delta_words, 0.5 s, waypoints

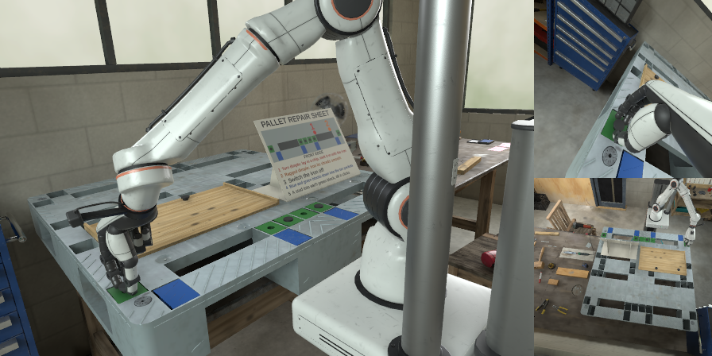R -318 395 652, 0 100 0, -67 0 74, 22, tips 21 42 176, 34 87 178, 9 85 177, -14 61 79, -31 59 72. Base. Camera 1396, -2 28 96, 100 6 0

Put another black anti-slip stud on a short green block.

R right 0 tipaway 0 open 9t500495500i500505500m500506500r500500500l501500501 B500500500
